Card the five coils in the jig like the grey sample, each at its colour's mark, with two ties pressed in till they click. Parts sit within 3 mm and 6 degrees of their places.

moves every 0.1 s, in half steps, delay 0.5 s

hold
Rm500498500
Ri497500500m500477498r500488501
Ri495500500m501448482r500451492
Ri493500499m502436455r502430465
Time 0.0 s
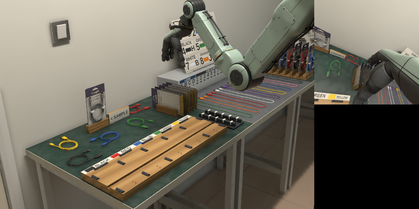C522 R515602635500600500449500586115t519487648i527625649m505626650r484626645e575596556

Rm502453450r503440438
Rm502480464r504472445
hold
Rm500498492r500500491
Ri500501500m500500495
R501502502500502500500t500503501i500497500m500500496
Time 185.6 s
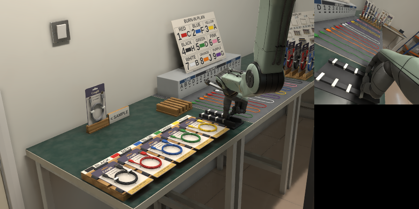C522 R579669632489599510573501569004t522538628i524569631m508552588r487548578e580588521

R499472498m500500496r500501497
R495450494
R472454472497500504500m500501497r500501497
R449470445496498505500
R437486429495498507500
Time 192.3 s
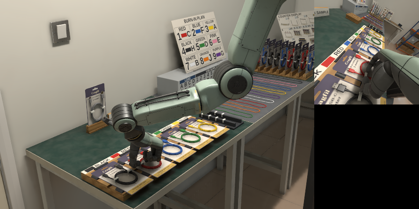C522 R481666528485599507572506569011t522535629i524577630m508552588r487549578e552584506

R565490565497500504500
R574498574496500505500
R572500575496500505500
R572500573496502502500
R572500573498502501500
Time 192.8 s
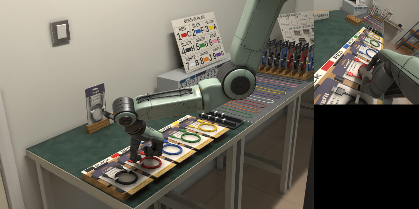C522 R484660531485599506572507569010t522535629i524577630m508552589r487548579e560586508

R572500573499500503500
R573500572
R574500574503500501500
R573500572
R572500571504500500500
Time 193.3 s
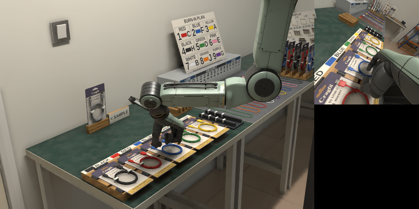C522 R506659553481598500572514568010t522535629i524577630m508552589r487548579e580589509

R571500572
R572500573506500499500
R572500573
R572500573508502498500
R571498572509502495500
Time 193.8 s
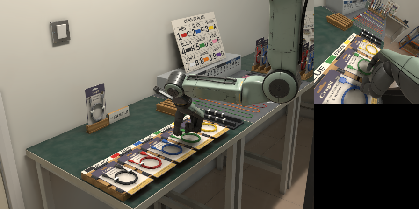C522 R524659571480598499571516568010t522535629i524577630m508552589r487548579e591588504

R571498572508500494500
R572500573507500492500
R571500572507502492500
R569500573508502494500
R569502573509502491500
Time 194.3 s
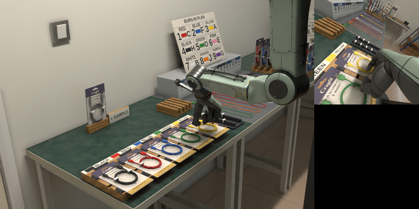C522 R546659594480598503571513569010t522535629i524577630m508552589r487548579e589588500

R562508563507500492500
R540526542506500495500
R520534521
R506520508
hold
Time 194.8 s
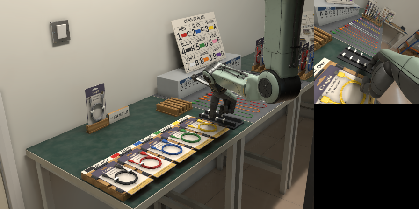C522 R566659614486599508572505569010t522535629i524577630m508552589r487548579e584588505

hold
R494512505
R489524513
R489526510
R496520505
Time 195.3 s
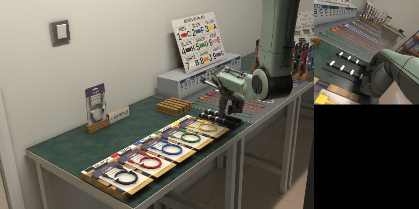C522 R572664620488599510572502569010t522535629i524577630m508552589r487548579e582589509

R500512500
hold
hold
hold
Rt500502500i500499500
